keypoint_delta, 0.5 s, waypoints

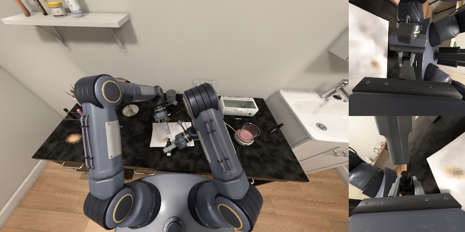R -47 633 259, -85 38 -37, 0 71 71, 32. L -35 564 326, 30 67 -68, 0 -71 -71, 0. Head 0 52. Camera 710, 0 79 61, 100 0 0

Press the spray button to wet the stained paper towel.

R505499502500523522500479477 L511528475501497497501503504
